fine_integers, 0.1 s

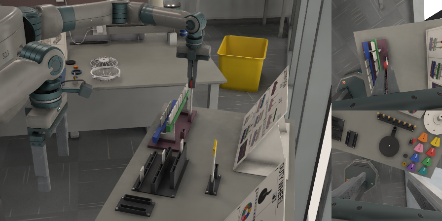R 362 -381 333, 0 0 -100, 0 -100 0, 128. L 652 465 182, 0 1 -100, 99 -16 0, 4. Base. Camera 682 -1197 921, -7 88 -46, 100 9 2
36207,-38102,33325,31414,-6,-26,12800,65208,46477,18174,-23915,-20335,-106,445,0,0,0

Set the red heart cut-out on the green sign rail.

36236,-38089,33318,31409,-5,-37,12800,65177,46505,17982,-23919,-20337,-83,1945,3,1,2
